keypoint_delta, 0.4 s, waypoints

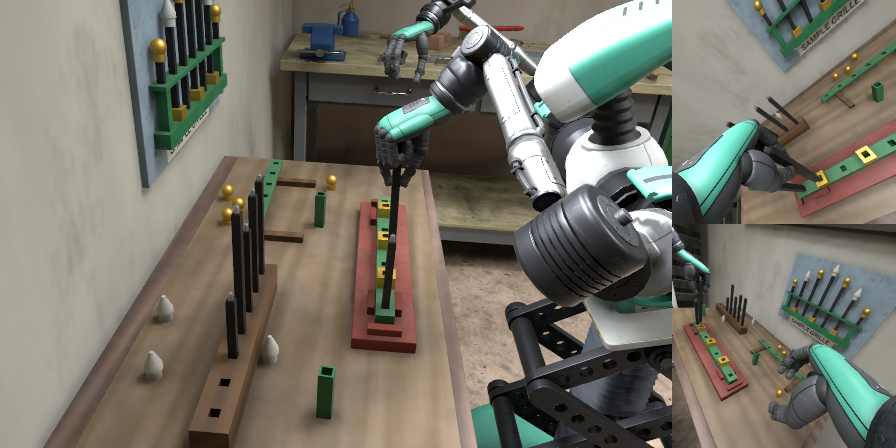R 174 337 1320, -5 91 -42, -87 -24 -42, 43, tips 15 18 124, 24 75 126, 6 76 125, -10 41 66, -21 39 60. L 110 364 819, -1 100 -2, 100 1 -4, 1, tips 15 -36 125, 16 -58 126, 7 -45 63, -10 -42 56, -22 -42 51. Base. Camera 615, 2 48 88, 100 -5 0

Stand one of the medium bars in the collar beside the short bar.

R501499500502502502495499498t500500500i500500500m500501500r500500500l500500500 L500519501496499500505499499t501488496i501511497m500500501r500500500l500500500 B500500500
